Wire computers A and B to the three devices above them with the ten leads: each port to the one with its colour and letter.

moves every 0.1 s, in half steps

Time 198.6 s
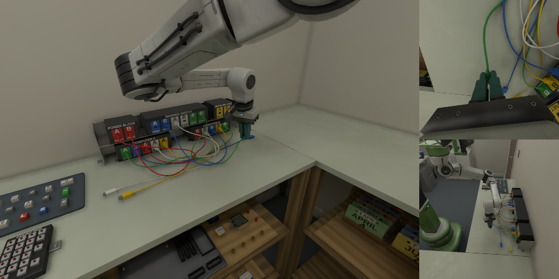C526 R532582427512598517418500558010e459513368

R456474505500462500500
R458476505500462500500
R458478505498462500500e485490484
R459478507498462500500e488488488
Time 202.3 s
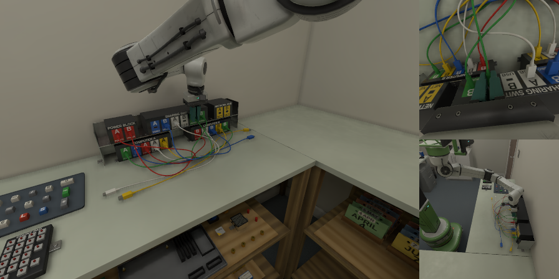C526 R480574458490598516414500449010e459509371

R491500518504500501500
R491500520
R500500502502500500500
R500500502504500501500
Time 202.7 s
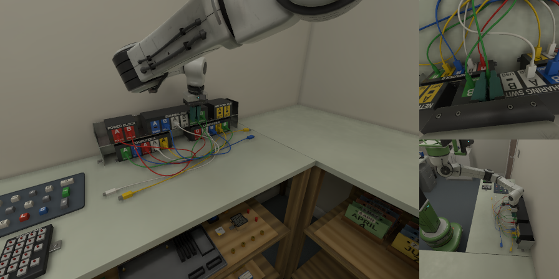C526 R480574458490598516414500449010e459509372

hold
hold
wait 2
R500500502504502501510
R502500500
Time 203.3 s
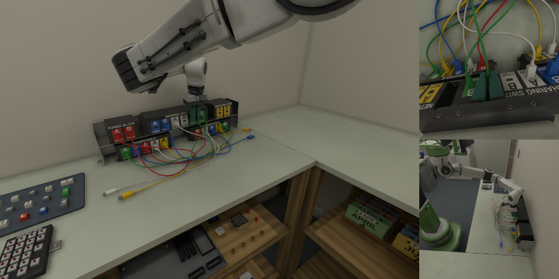C526 R480574458489598517414500449010e458509371

hold
hold
hold
hold
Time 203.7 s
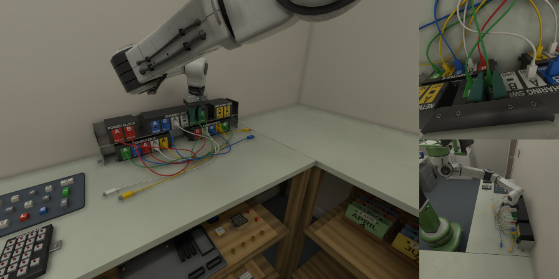C526 R480574458489598518414500449020e458509370

hold
hold
R508476487
R511456470500496500500
R494456452500484500500
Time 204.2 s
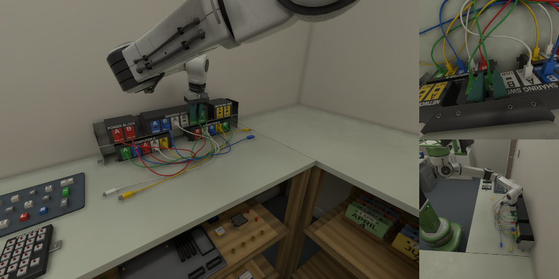C526 R481571457489598518414500449020e456508368

R476472441500472498532e470492454
R462486437500466498500e471498448
R456496438498462500500e475504447
R456500438498462500500e480508449
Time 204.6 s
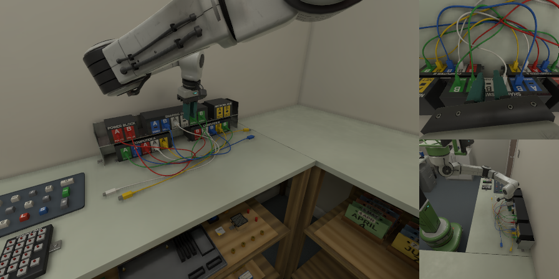C526 R476566444486598516426501433022e450508358

R455500436498462500500e481508446
R457500436500462500500e483508444
R457502434500462500500e485510442
R459502432500462500500e487510441
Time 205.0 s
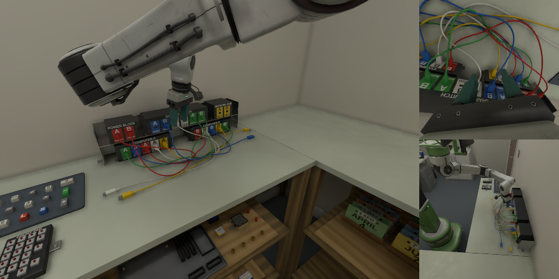C526 R465566429482598511451500413052e447510345

R461500431498462500500e489510441
R460500429498462500500e492510440
R460500429500462500500e494508438
R462502429500460500500
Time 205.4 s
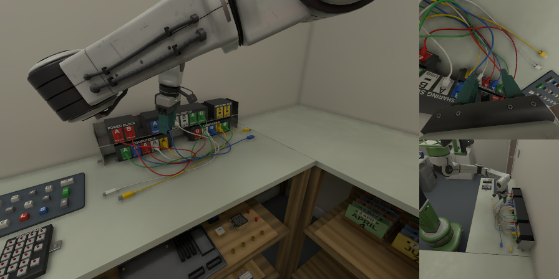C526 R458566416480598505474500403052e445512332

R463504431500462500500
R461506431498462500500
R457512434498462500500
R456520440500462500500e508512446
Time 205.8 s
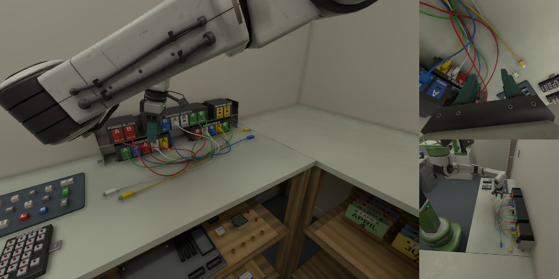C526 R448568400479598499506500400052e445515319

R454526442500462500500e509512452
R451534447500462500500e511516458
R450540451500462500500
R448542454500462500500
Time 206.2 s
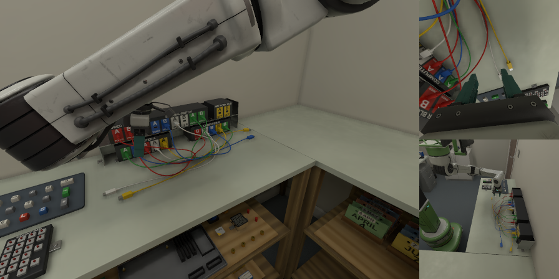C526 R438575388481598493534500406052e448519309

R450542455500462500500
R455540461500470500500
R463536470498478500500
R473528480498488500500e503504493
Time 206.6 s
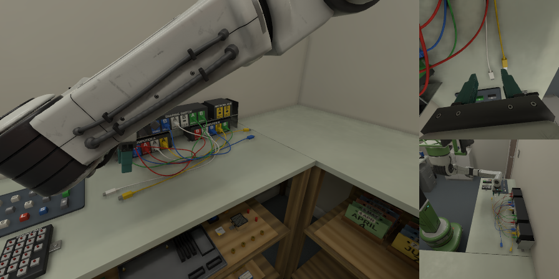C526 R429583381483598489553500415052e451523305

R482520491
R491510495
R496504499
hold
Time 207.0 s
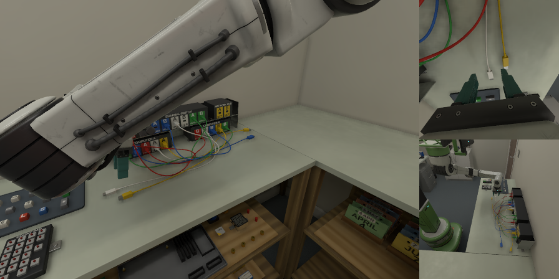C526 R426587379483598488556499417052e451523304

hold
hold
R491510493500500500474
R482526487
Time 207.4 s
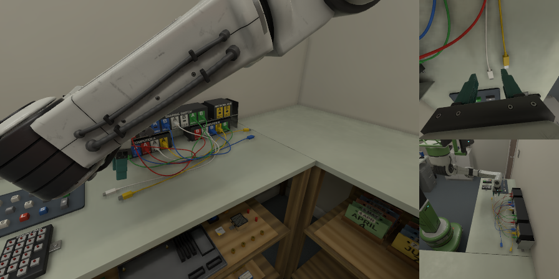C526 R424589378483598488556499417052e451524304

R469542481502498500500
R462550478
R471548480
R484538488500500502500e504508501
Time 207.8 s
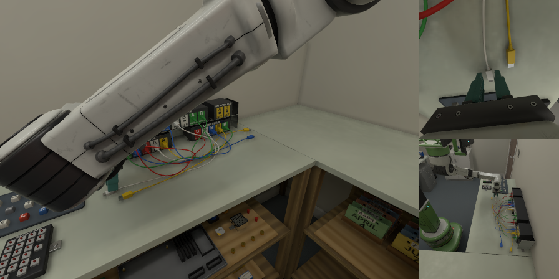C526 R418598374484598488556500417026e454527303

R493526495
R498516498
hold
hold
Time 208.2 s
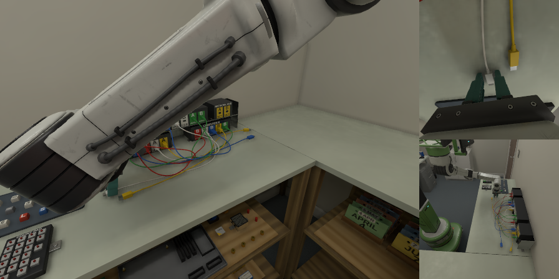C526 R417602373483598488556500417026e454528303

R500500500500500500474
hold
hold
hold
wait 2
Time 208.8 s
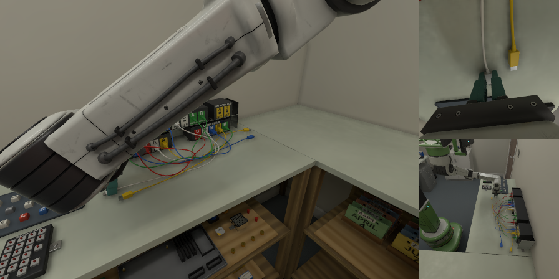C526 R417602373483598489556500417015e454528303

hold
hold
R502470500
R509442503500504500500
R528426512500516500500e484468488
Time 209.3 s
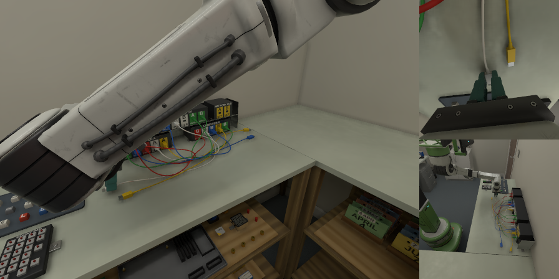C526 R417598373483598489556500417015e453526302

R548422523500530500500e482464491
R561422529500536500500e483466495
R564426530500538498500
R564434532498540498500
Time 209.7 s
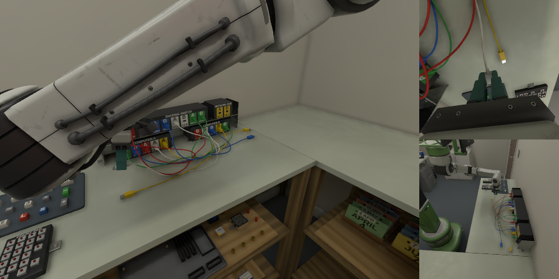C526 R429580379480598494534501406015e450519300

R564440534500540500500
R563454539500540500500
R559466541500538500500e485480531
R556482546500538500500e486482537
